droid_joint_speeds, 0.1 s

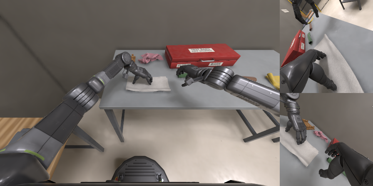R joints 67 65 -71 116 39 -47 51, 533 -240 982, 32 9 -94, 91 23 34, 60, tips 15 9 124, 21 84 125, 4 84 125, -13 85 122, -28 87 110. L joints 69 3 -55 39 82 -69 -71, 610 -16 874, 13 -2 -99, 2 100 -1, 96, tips 15 12 123, 21 -105 124, 4 -107 126, -13 -107 121, -27 -101 104. Torso joints 310. Base. Head 0 49. Camera 85 -2 1396, 64 0 -77, 0 -100 0

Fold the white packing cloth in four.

[0.00, 0.00, 0.00, 0.00, 0.00, 0.00, 0.00, 0.38, 0.000, 0.000, 0.000, 0.000, 0.000, 0.000, 0.000, 0.000, 0.000, 0.000, 0.000, 0.000, 0.000, 0.000, 0.000, -0.01, -0.02, 0.00, -0.05, 0.00, 0.02, -0.04, 0.00, 0.000, 0.000, 0.000, 0.000, 0.000, 0.000, 0.000, 0.000, 0.000, 0.000, 0.000, 0.000, 0.000, 0.000, 0.000, 0.000, 0.000, 0.000, 0.00, 0.00, 0.00]
